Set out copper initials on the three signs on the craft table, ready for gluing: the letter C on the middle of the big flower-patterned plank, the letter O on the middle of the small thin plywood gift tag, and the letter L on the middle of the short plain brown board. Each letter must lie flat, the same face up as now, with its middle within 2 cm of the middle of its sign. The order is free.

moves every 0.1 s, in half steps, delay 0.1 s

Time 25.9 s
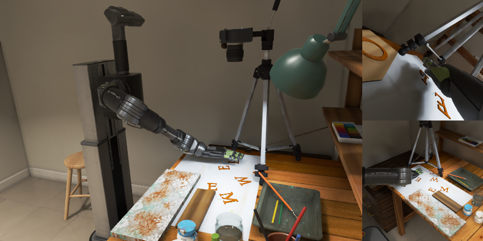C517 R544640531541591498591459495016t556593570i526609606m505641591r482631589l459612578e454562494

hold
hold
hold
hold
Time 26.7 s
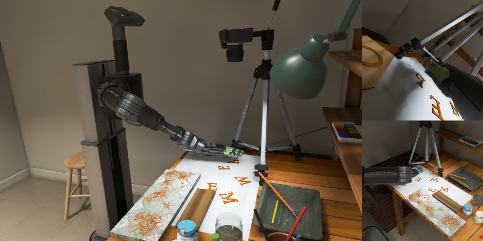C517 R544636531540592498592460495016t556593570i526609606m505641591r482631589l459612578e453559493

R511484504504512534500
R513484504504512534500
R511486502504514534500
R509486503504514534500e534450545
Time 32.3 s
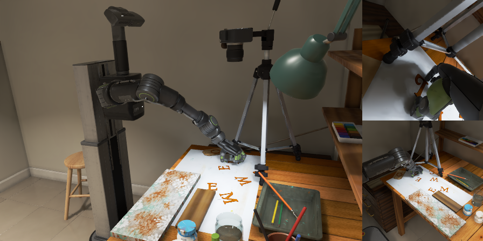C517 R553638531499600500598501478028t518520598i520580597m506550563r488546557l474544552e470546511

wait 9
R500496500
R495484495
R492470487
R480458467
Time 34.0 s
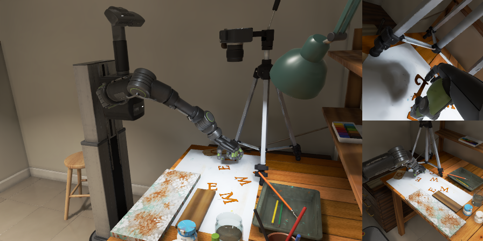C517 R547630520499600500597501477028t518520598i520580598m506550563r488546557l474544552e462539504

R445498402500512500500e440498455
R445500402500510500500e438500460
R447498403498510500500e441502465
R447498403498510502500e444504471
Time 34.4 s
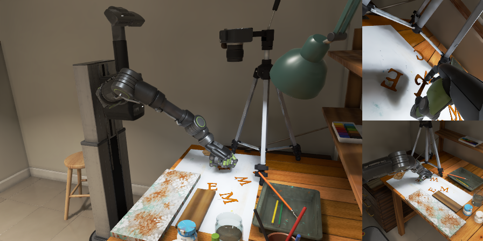C517 R536630498500600501595500469028t518520598i520580598m506550563r488546557l474544552e447538494

R447498403500510502500
R447498401500510500500
R447498403500510500500
R448498405498510500500
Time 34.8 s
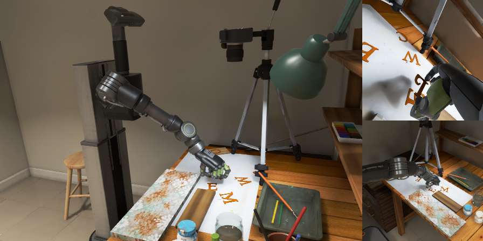C517 R525630478499600501593501462028t518520598i520580598m506550563r488546557l474544552e436540489

R447498403498510500500
R445500402498514500500
R448500405500514500500
R453508415500510500500
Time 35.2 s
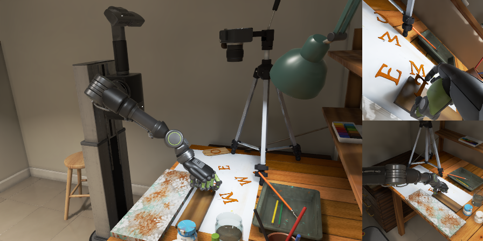C517 R516630461500600500590501456028t518520598i520580598m506550563r488546557l474544552e429542487

R460516428
R474524452
R486524474
R494516491
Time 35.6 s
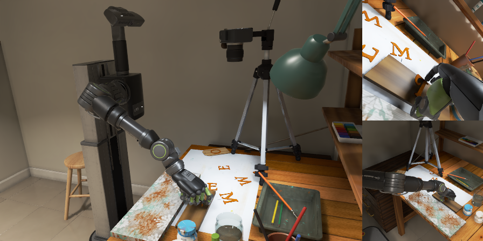C517 R508634445500600501588501452028t518520598i520580598m506550563r488546557l474544552e425549485

R498506498498500500500
hold
hold
R498502500t501504499i500497500r500501500l500501500
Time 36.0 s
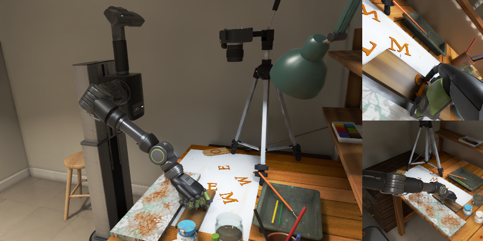C517 R507635444499600500588501452028t518520598i520580598m506550563r488546557l474544552e425549485

R500500502t500501500i500499500
Rt500499500i500501500r500499500l500499500
R500498502t500498500r500499500l500499500
R498496502i500502500
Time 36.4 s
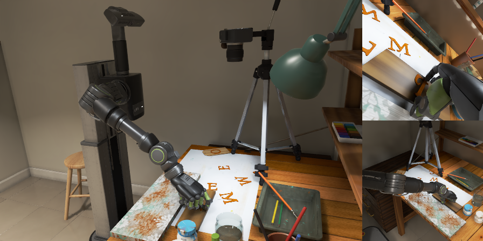C517 R507635444499600500588501452028t518520598i520580598m506550563r488547557l474545552e425549485

R498494502
R499494504500500500500t500498501
hold
Rm500500501r500500501l500500501
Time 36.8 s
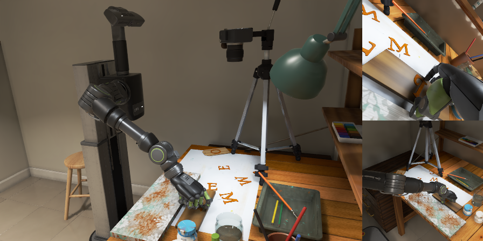C517 R507634444499600500588501452031t518519598i520581598m506550563r488546557l474544552e425549485

R500498502t500501500m500500504r500500502l500500502
Rt500501499m500500505r500501504
Rm500500505l500500504
R506490509t499494506i498506506m500501504r500500503
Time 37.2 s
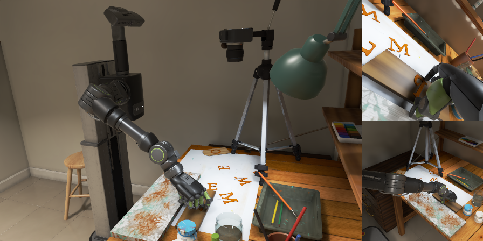C517 R507634444499600501588501452031t519519598i520581598m506549567r488546560l474544554e425549485

R513474520t498490512i497510512m500501503r500500503l500500504
R531466539500498500500t498485514i498512512
R546472559500496502500t499485510i500511506r500500502
R562484577501492504500i501506501m500500501
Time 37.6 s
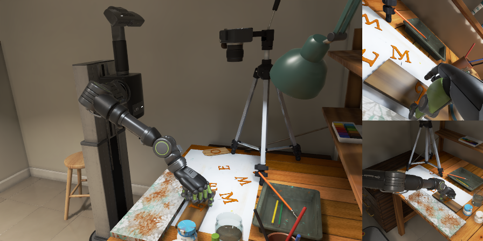C517 R511630449499600501588501453049t516507611i517595610m506550570r488546563l474544558e425546485

R567492584503490506500i500504499
R569496588503490506500t500497500
R570498590503490506500
R572498589501490504500
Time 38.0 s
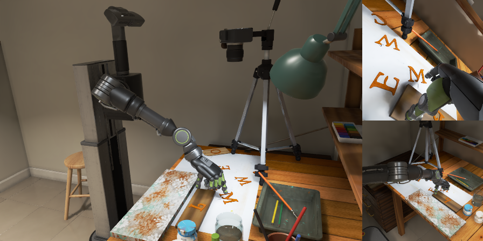C517 R525628465495600502591505458060t516499614i517599609m506550571r488546564l474544558e436542488

R571498587501492504500
R571498587503492504500
R569498588503490504500
R570498590503490504500
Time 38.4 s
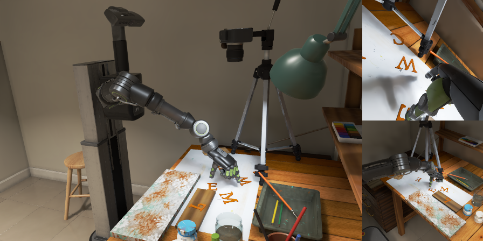C517 R541629485491600503593509465061t516498614i517600609m506550571r488546564l474544558e453541496

R570498590501490504500
R567498586501492504500
R564500579503490506500
R554506566503492504500
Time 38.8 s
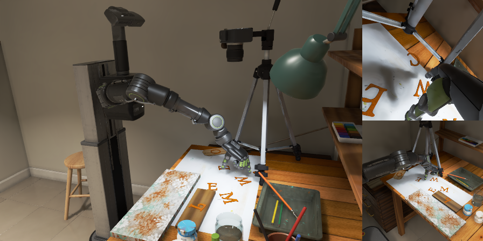C517 R553629500488599503595513470061t516498614i517600609m506550571r488546564l474544558e462544503

R539514550
R521512531
R509504515
hold
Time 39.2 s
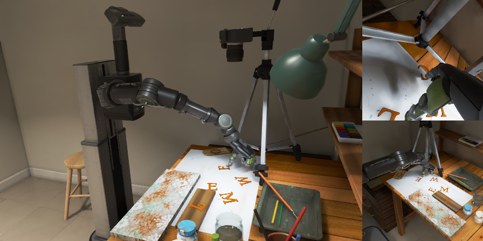C517 R560631509486599504595514473061t516498614i517600609m506550571r488546564l474544558e470550510

hold
hold
R500500500
R504502499
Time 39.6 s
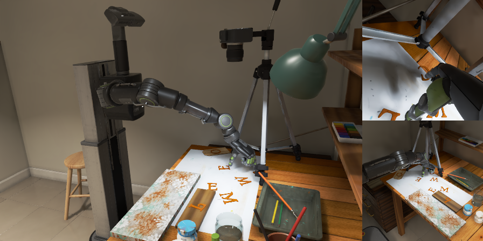C517 R560631509487599504595514473061t516498614i517600609m506550571r488546564l474544558e470550510

R506506499
R508506497
R508506497
R506506497
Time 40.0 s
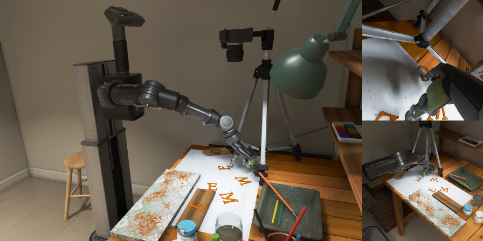C517 R561632508487599504595514473061t516498614i517600609m506550571r488546564l474544558e471552511

R502508500
R498510502
R498508502
R498498502
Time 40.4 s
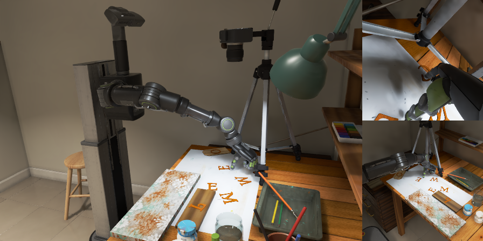C517 R562634508487599504595513473061t516498614i517600609m506550571r488546564l474544558e472554512

hold
hold
hold
hold
Ri501501500
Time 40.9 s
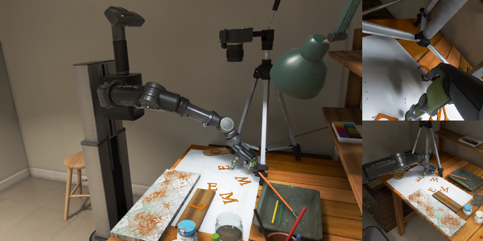C517 R562634508487599504595514473061t516498614i517600609m506550571r488546564l474544558e471554512

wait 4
R495498509i500501500
R489498516
R482500523
R476500528
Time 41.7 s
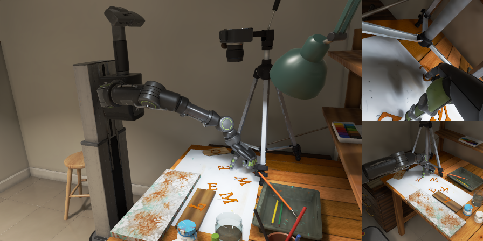C517 R560634510487599504595514473061t516498614i517600609m506550571r488546564l474544558e471552511

R473498533
R471498535
R471498535
R473498535
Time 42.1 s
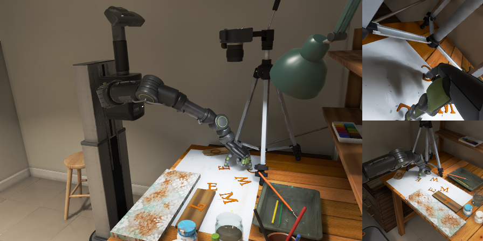C517 R555634516487599504595513473061t516498614i517600609m506550571r488546564l474544558e469546510

R473498535
R473500535
R473500535
R473498535
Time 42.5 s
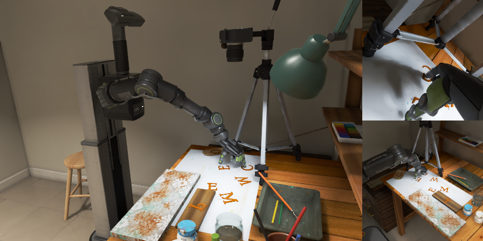C517 R551634522487599504595513473061t516498614i517600609m506550571r488546564l474544558e469542511

R477498530i500499500
R482496523
R490488512
R499480504i500502499
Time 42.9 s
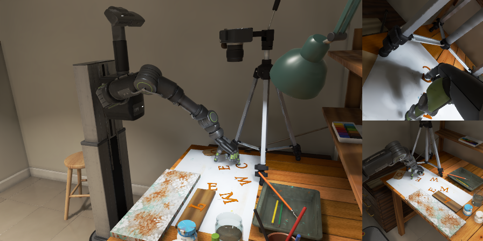C517 R546633527487599504595514473060t516498614i517597610m506550571r488546564l474544558e468537513

R500482500
hold
hold
hold
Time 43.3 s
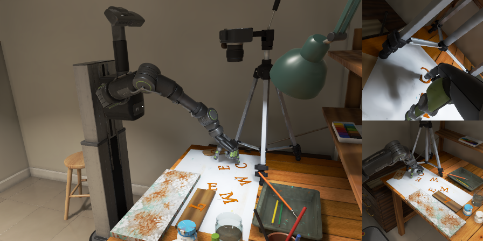C517 R546631527487599504595514473060t516498614i517597610m506550571r488546564l474544558e467536512

R510498498500496498500t500505500i499496501
R517498495499492494500t500509499i500491495
R523500492499490492500t500511494i501488489
R523500492497488492500t501510491i502491487
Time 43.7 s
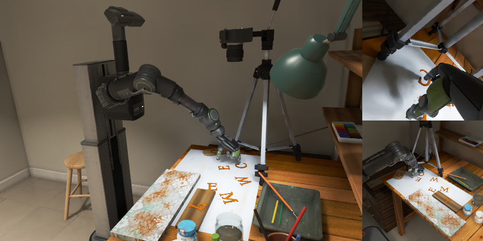C517 R549631526490599503597511477046t516506613i517586608m506550571r488546564l474544558e468538512

R523500492497488492500t502511486i501499493
R523498494498488490500t501504493i501500497
R521500494498486490500t501504494i500500499
R521500494498486488500t499501501i500497498
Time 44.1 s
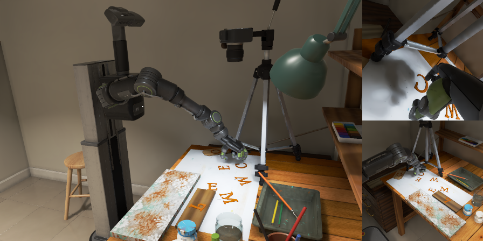C517 R554632524495600501599505486036t518515602i519584599m506550571r488546564l474544558e468541511

R521502492499490492500t500506500i501493498m500500498r500500498l500500498
R521504492499494496500t500501500i500499500m500499500r499500500l501500500
R521508494t501501497i500502500m500500501r500500501l501500500
R517512495m500500501r500500501l500500501
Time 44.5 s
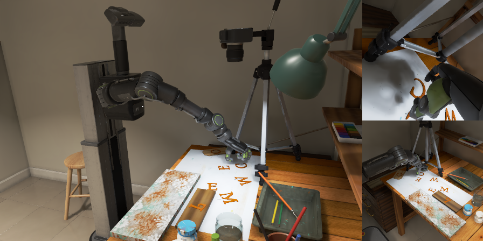C517 R558632522498600500600502491031t518518602i519580598m506550570r488546563l474544557e469544511

R508510499t500499498
hold
R500498502
hold
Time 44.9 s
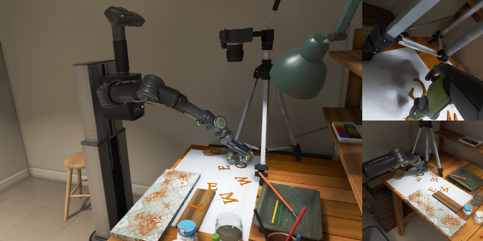C517 R560634522498600500600502491033t518517599i519583598m506550571r488546564l474544558e470547511

hold
R499508506500502498500
R500516510500506498500
R500518510
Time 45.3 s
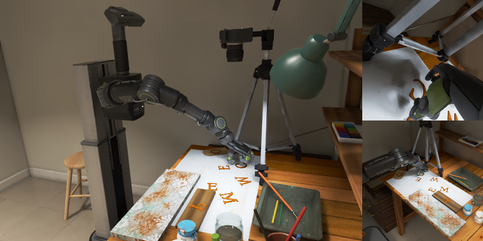C517 R560635522499600500599501490033t518517599i519583598m506550571r488546564l474544558e470547511

R501514504
R500510500
R498506500
hold
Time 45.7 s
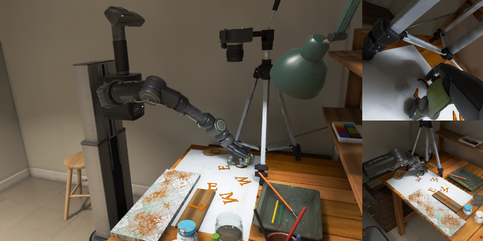C517 R561638523499600500599501488033t518517599i519583598m506550571r488546564l474544558e472549513

hold
hold
Rt500505499i500495500
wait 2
Rt500501500i500499500
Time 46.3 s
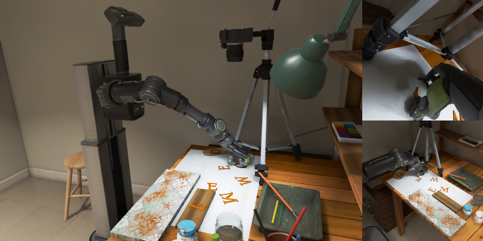C517 R561638523500600500599500488030t518520598i519580598m506550571r488546564l474544558e472549513

Rt500502499i500497499m500500499r500500499l500500499
Rt501504499i501495499m500500497r500500497l500500498
Rl501500498
Rm500500497l501500498
Rm500500497r500500498l501500498
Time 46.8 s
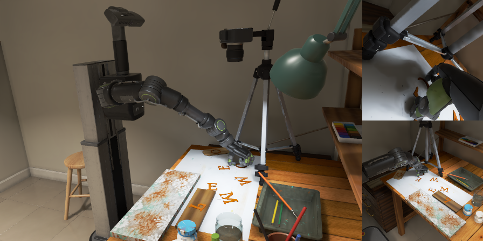C517 R561638523500600500599500488030t519520598i519580598m506550567r488546561l475544556e472549513

Rr500500498
Rm500500497r500500498l500500498
hold
Rm500500498r500500498l500500498
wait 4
Rm500500499r500501499l500501500
hold
hold
hold
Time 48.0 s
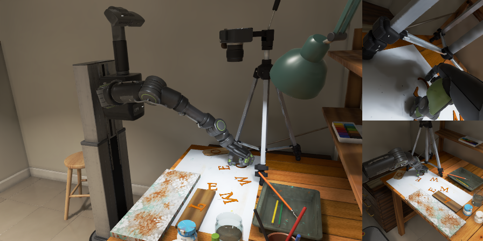C517 R561638523500600500599500488030t519520598i519580598m506550563r488547557l475544552e472549513

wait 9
R496484499
R488468492
R472450478
R452448466500502500500
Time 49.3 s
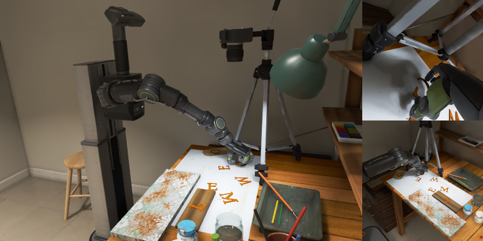C517 R558633521499600500599501488030t519520598i519580598m506550563r488547557l475545553e469544511

R440460457500508500500
R433480452500516500500
R424494446500520500500
R416498437500520502500
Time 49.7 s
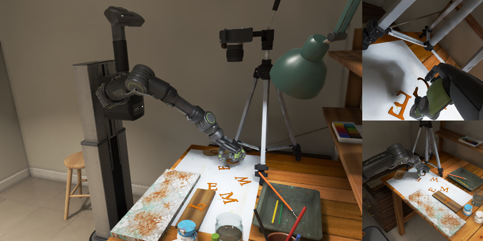C517 R548628512500600500598500481030t519520598i519580598m506550563r488547557l475545553e462537506

R410498432500518502500
R410498432500518502500
R410500434500518500500
R410500432498520500500e410504458
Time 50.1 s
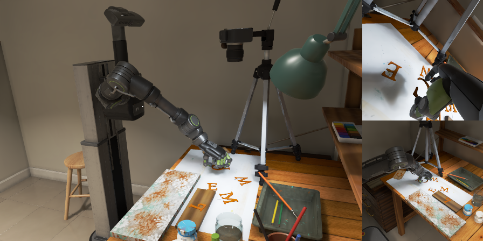C517 R530628499500600501595500469030t519520598i519580598m506550563r488547557l475545553e448532497

R410500432498518502500e407508465
R410498432498518502500
R410498432500518502500
R410500432500518500500
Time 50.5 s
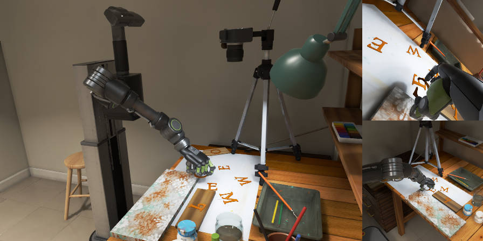C517 R512628485500600500590500457030t519520598i519580598m506550563r488547557l475545553e430534490

R410500434500518502500
R412500436498520502500e452470514
R420498436498522502500e477456522
R427500441498524502500e489458522
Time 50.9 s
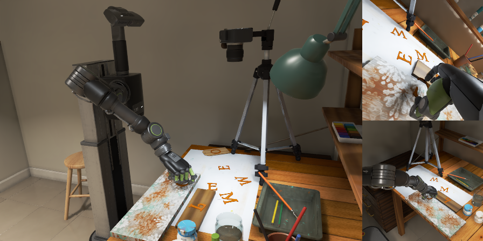C517 R493628470500600501583500444030t519520598i519580598m506550563r488547557l475545553e414530491

R432508446e492472515
R437516452498508500500e493486509
R453524463
R474526480
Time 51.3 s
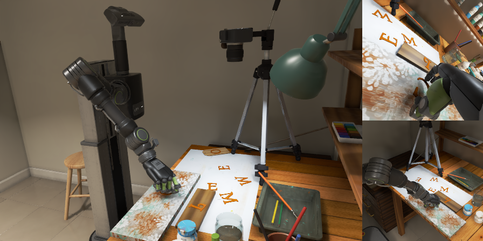C517 R482630461500600500578500438030t519520598i519580598m506550563r488547557l475545553e412527493

R491518493500500502500
hold
hold
R500498502
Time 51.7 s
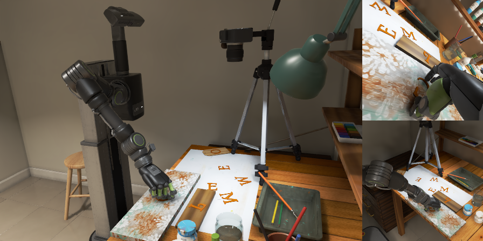C517 R480634459500600500578501438030t519520598i519580598m506550563r488547557l475545553e411529492

hold
Rt500502499i500497499
R500496502t499500500i500499500e504496501
Rt500499500i500501500e509492503
R500496502t500498501i500502500
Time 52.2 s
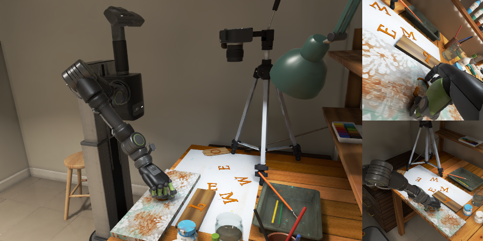C517 R480633460499600500578501438030t518519598i519580598m506550563r488547557l475545553e412528492

R500494500
R500492500m500500503r500500502l500500501e509490505
Rm500500505r500500503e509490505
R501496504t500500499r500500503l500499504
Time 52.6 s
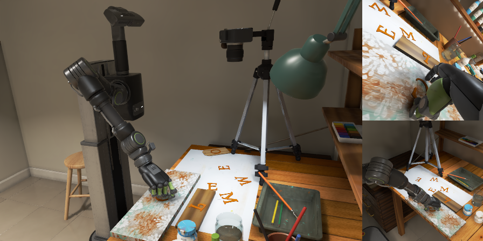C517 R480632459499600500578501438032t519518599i519582598m506550564r488547558l474545553e413527492

Rm500500505r500500503
hold
Rm500500503
Rr500499503l500500502
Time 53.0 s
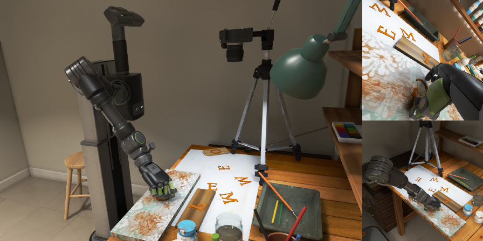C517 R480632459499600500578501438032t519518598i519582598m506550570r488547561l474544556e414526493

Re511494502
Re523488506
Re530484507
Re528486508
Re528488508
